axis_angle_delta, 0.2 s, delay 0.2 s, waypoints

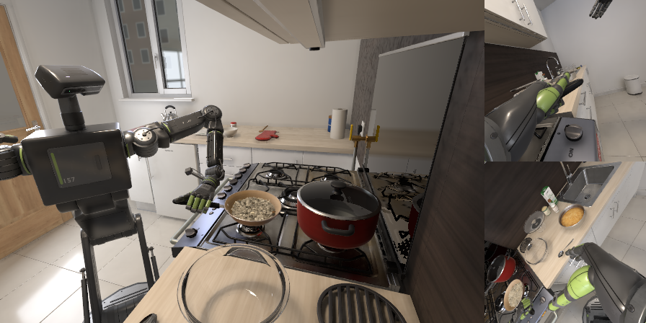R 432 -72 373, -4 87 -49, 88 -20 -44, 96, tips 15 -12 123, 21 106 124, 4 106 125, -13 107 122, -28 104 102. L 324 302 51, 37 -56 -74, -75 30 -59, 0, tips 64 -98 78, 22 -49 74, 5 -46 70, -12 -44 66, -29 -49 75. Camera 1045 166 515, -84 41 -35, 44 90 -3

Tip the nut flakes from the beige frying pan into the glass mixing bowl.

right position: -0.1 -0.1 0.0; rotation: 0.74 -0.67 -0.09 0.1
left position: -0.1 0.0 3.9; rotation: 0.58 -0.65 0.49 1.3; thumb: 0.1 0.2 0.2; index: 0.0 0.1 -0.3; middle: 0.0 -0.1 -0.4; ring: 0.0 -0.2 -0.3; little: 0.0 0.1 -0.1
